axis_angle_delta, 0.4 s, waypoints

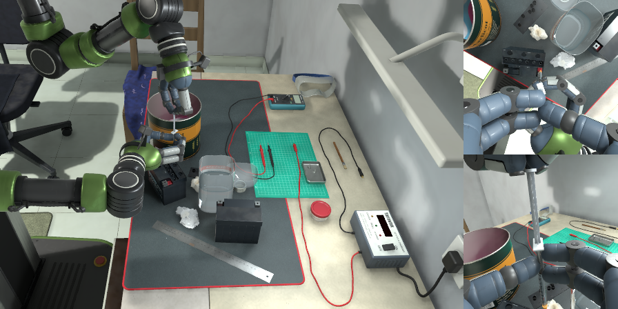R 464 42 222, 60 78 -14, 79 -61 0, 0, tips 0 -9 128, 12 8 130, -12 8 130. L 466 42 297, 0 -1 -100, 53 -85 1, 0, tips 0 6 129, 12 -5 130, -12 -6 131. Base. Camera 555 -709 862, 5 74 -67, 100 0 7

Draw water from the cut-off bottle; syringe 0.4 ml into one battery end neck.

right position: 0.0 0.1 -4.0; thumb: 0.0 0.9 -0.6; index: 0.0 -1.0 -0.7; middle: 0.0 -0.9 -0.6
left position: -0.1 0.0 -4.0; thumb: 0.0 -0.2 -0.1; index: 0.0 0.1 0.0; middle: 0.0 0.2 -0.1
